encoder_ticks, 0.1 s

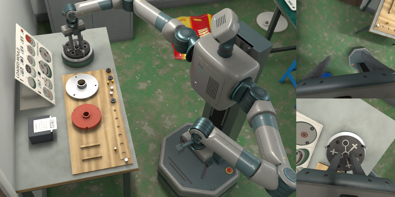R joints 88 89 -91 73 -89 87 -101, 426 -794 94, 0 0 -100, -100 10 0, 38. L joints 105 55 -78 122 -69 106 -110, 470 281 293, 0 0 -100, 0 -100 0, 128. Torso joints 679. Base. Camera 1064 694 1608, -39 -48 -79, -80 60 3
3045,3063,1016,2878,1034,3036,903,38,3241,2678,1163,3433,1259,3253,799,128,679,0,0,2048

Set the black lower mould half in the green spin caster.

3045,3062,1016,2878,1034,3037,903,38,3241,2678,1163,3433,1259,3253,799,128,679,0,0,2048
